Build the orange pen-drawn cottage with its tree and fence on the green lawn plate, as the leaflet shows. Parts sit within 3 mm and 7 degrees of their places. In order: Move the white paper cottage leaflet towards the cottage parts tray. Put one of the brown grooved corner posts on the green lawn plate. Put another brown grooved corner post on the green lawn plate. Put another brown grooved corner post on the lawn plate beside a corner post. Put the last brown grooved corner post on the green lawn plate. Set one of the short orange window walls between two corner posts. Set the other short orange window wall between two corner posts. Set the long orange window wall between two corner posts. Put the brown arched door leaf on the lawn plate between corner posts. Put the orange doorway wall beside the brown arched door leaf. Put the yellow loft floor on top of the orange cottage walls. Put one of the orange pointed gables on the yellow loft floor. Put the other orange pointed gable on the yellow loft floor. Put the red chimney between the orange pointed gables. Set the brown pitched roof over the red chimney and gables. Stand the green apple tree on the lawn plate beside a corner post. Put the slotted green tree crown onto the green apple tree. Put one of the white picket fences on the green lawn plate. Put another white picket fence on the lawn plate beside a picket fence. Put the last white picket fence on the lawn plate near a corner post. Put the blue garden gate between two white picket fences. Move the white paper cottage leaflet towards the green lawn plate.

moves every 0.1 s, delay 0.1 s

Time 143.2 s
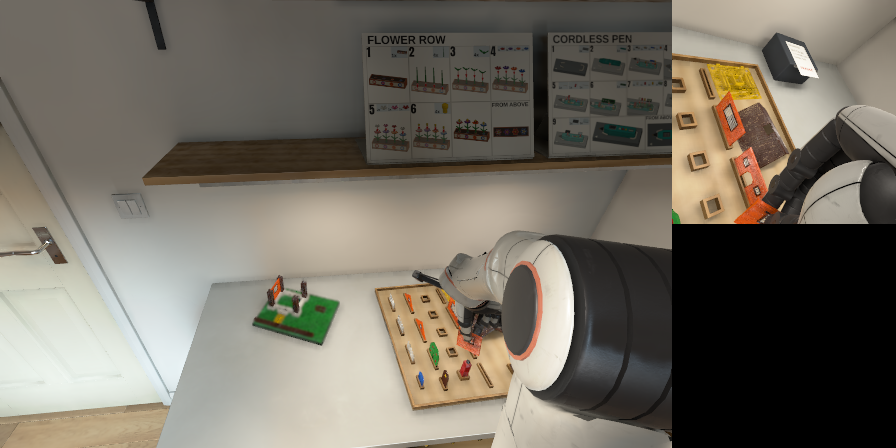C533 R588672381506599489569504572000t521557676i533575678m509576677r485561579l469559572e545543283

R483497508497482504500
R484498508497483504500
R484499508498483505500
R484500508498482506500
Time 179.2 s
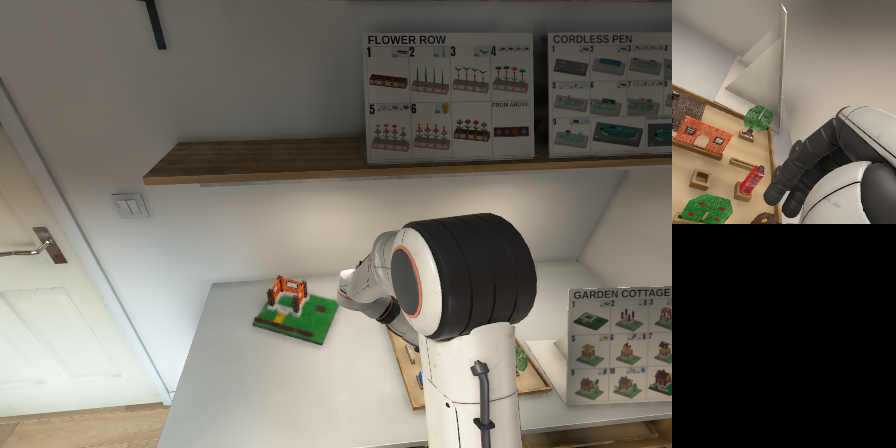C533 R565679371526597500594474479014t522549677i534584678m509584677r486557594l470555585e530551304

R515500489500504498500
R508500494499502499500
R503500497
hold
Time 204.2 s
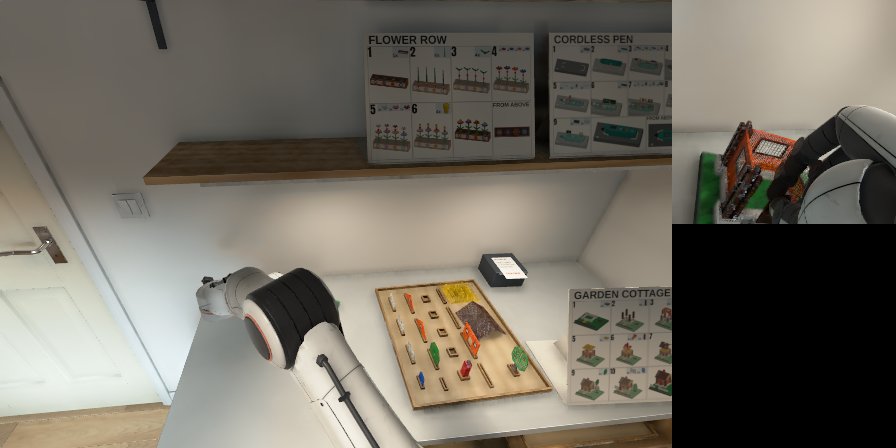C533 R457695426509596527568474569000t523572671i532589677m507545638r487547596l472549586e489583319

hold
hold
R501500499
R501501499
R501500500
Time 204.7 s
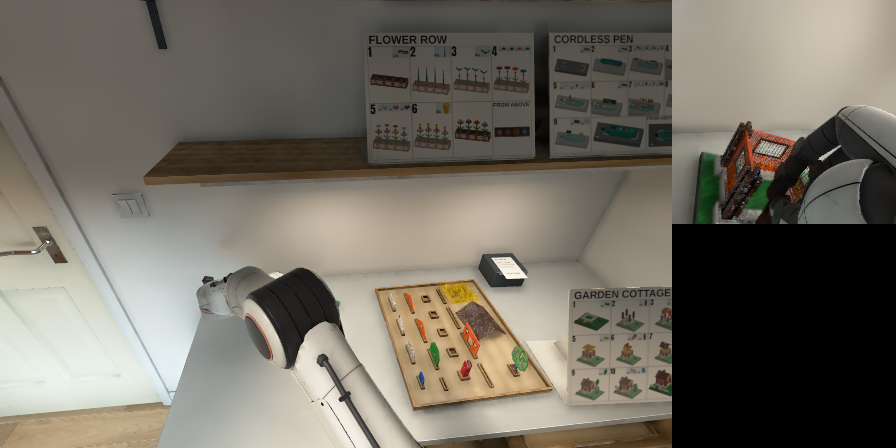C533 R457695425509596527568474569000t524572671i532589677m507545638r487547596l472549586e489583319

R502499500
hold
R502499499
R502500499
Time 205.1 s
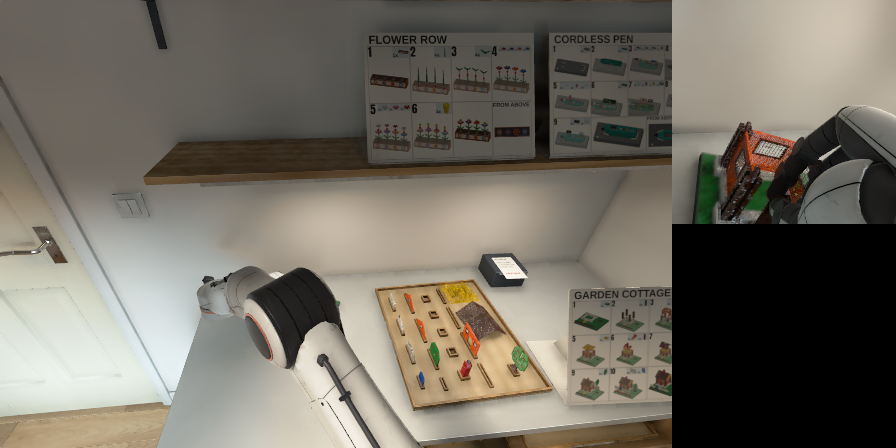C533 R458695426509596527568474569000t524572671i532589677m507545638r487547596l472549586e489583319

hold
R501501499
R502500500
R502499499
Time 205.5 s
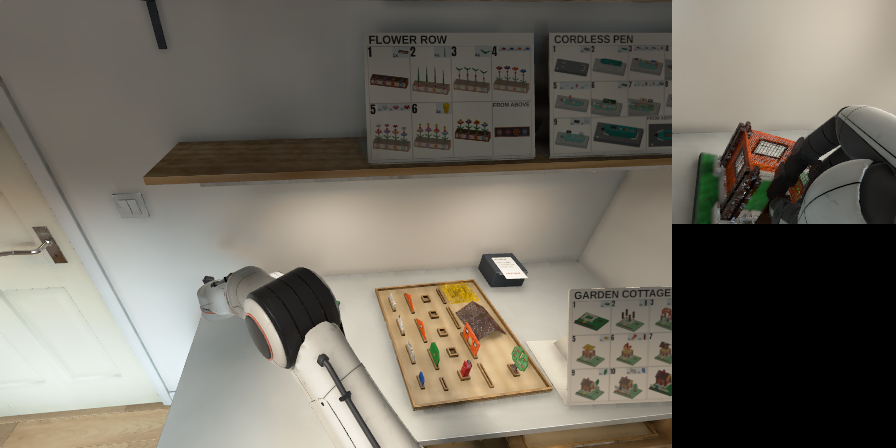C533 R458695426509596527568474569000t524572671i532589677m507545638r487547596l472549586e490582319

hold
hold
hold
R501500499
hold
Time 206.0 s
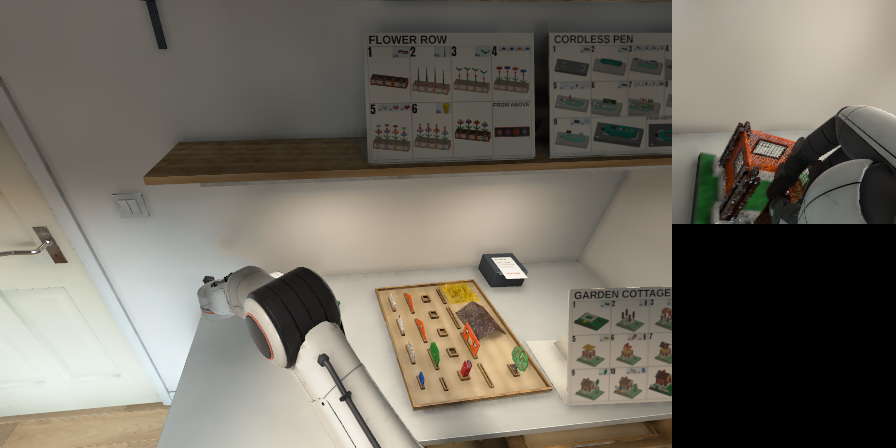C533 R458695425509596527568474569000t524572671i532589677m507545638r487547596l472549586e490582319

hold
R503499499
R503499498
R502498498
R501497498
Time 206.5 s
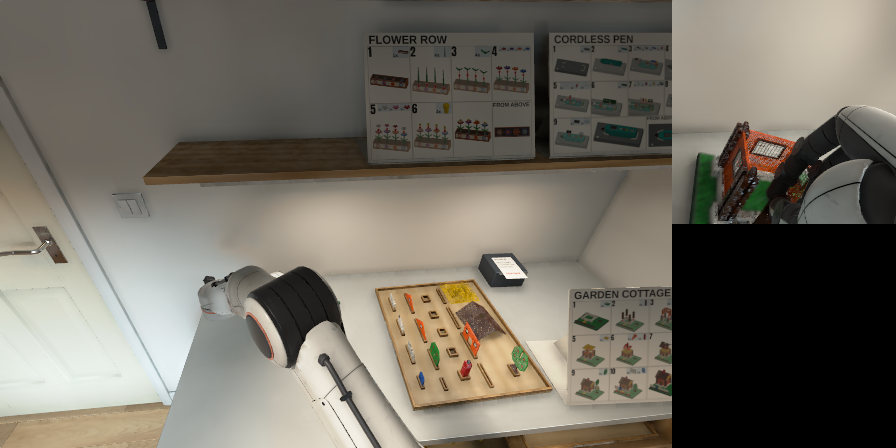C533 R458694425509596527568474569000t524572671i532589677m507545638r487547596l472549586e490582318

R501498498
R500498498
R500498498
hold
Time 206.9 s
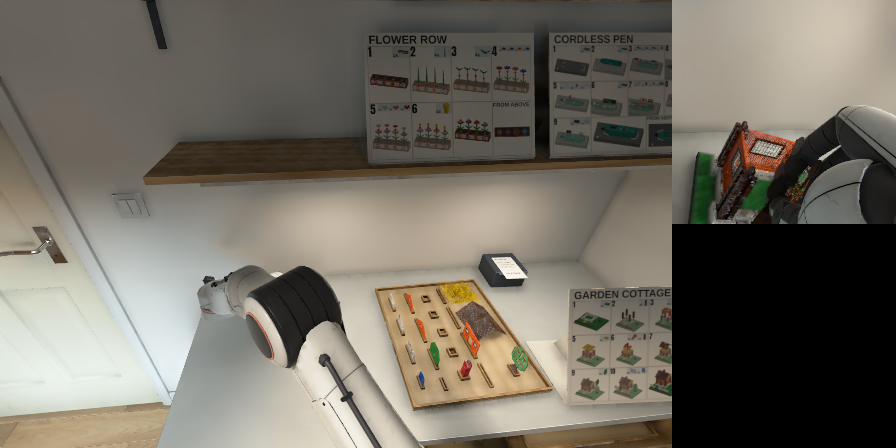C533 R458694425509596527568474569000t524572671i532589677m507545638r487547596l472549586e490581318

R501499499
R501500499
R501501499
hold
